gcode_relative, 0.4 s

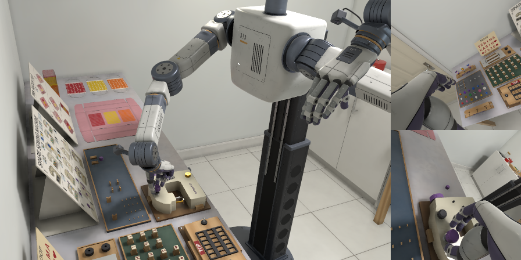R 491 6 83, 0 0 -100, -82 -58 0, 31, tips 15 24 125, 24 69 126, 6 70 125, -10 40 66, -21 39 60. L 320 472 535, 0 0 -100, -100 0 0, 96, tips 15 12 123, 21 -106 124, 4 -106 125, -13 -107 122, -28 -104 102. Base. Camera 939 921 859, -48 -74 -48, -85 53 4

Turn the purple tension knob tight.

T1 G91 G1 X0.0 Y-0.3 Z-0.5 A0.0 B0.1 C-1.0 S15.9
T1 M100 (thumb) 0.0 8.5 0.0
T1 M100 (index) 0.0 -8.4 0.0
T1 M100 (middle) 0.0 -7.4 0.1
